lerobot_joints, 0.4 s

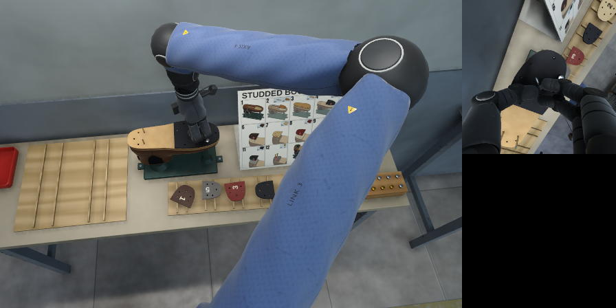R joints 113 41 -124 106 -71 12 -51, 745 -292 1004, -3 -4 -100, -93 -38 4, 1, tips 0 -13 158, 15 13 160, -15 8 159. Torso joints 758. Base. Camera 197 -319 1898, 45 -7 -89, -12 -99 2
{"j1.pos": 112.5, "j2.pos": 41.0, "j3.pos": -123.6, "j4.pos": 105.7, "j5.pos": -70.7, "j6.pos": 11.7, "j7.pos": -50.9, "grip.pos": 1, "thumb_x.pos": 0.0, "thumb_y.pos": -12.8, "thumb_z.pos": 158.5, "index_x.pos": 15.2, "index_y.pos": 13.4, "index_z.pos": 160.4, "middle_x.pos": -15.2, "middle_y.pos": 7.9, "middle_z.pos": 159.2, "t1.pos": 757.9, "forward.pos": 0.0, "left.pos": 0.0, "turn_left.pos": 0.0}

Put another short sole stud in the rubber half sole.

{"j1.pos": 112.1, "j2.pos": 41.4, "j3.pos": -119.7, "j4.pos": 109.3, "j5.pos": -67.1, "j6.pos": 13.2, "j7.pos": -38.9, "grip.pos": 0, "thumb_x.pos": 0.0, "thumb_y.pos": -10.4, "thumb_z.pos": 156.9, "index_x.pos": 15.2, "index_y.pos": 9.6, "index_z.pos": 158.7, "middle_x.pos": -15.2, "middle_y.pos": 7.8, "middle_z.pos": 159.2, "t1.pos": 757.2, "forward.pos": 0.0, "left.pos": 0.0, "turn_left.pos": 0.0}
